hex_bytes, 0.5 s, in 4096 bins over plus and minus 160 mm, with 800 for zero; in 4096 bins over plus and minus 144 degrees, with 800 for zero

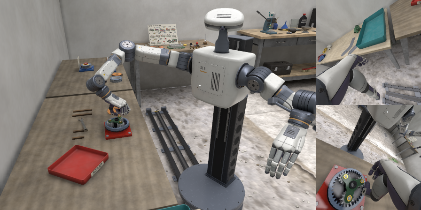R -205 603 1110, 0 100 1, 100 0 0, 11, tips 17 29 106, 18 66 107, 6 44 74, -10 40 66, -21 40 59. L 391 517 622, 0 100 0, 72 0 69, 96, tips 15 12 123, 21 -106 124, 4 -106 125, -13 -107 122, -28 -104 102. Base. Camera 705, 0 44 90, 100 1 0

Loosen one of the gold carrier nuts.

8097FD8597FE7FE836E30800800800800800800800800800800800800800800800800800800800800800000800800800800800800800800800800800800800800800800800800
